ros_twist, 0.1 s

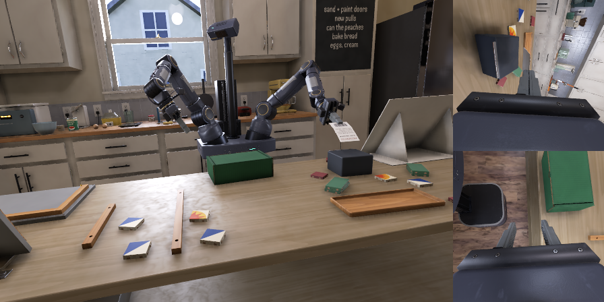R 424 -324 1001, 12 53 -84, 99 -1 14, 50. L 640 283 1001, 90 -13 -42, 42 -6 91, 0. Base. Camera 1510 -388 1142, -95 21 -22, 23 97 -6

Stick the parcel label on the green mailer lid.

right_twist: {linear: {x: 0.000, y: 0.000, z: 0.000}, angular: {x: 0.00, y: 0.00, z: 0.00}}
right_gripper: {position: 0.050}
left_twist: {linear: {x: 0.000, y: 0.000, z: 0.000}, angular: {x: 0.00, y: 0.00, z: 0.00}}
left_gripper: {position: 0.000}
cmd_vel: {linear: {x: 0.000, y: 0.000}, angular: {z: 0.00}}
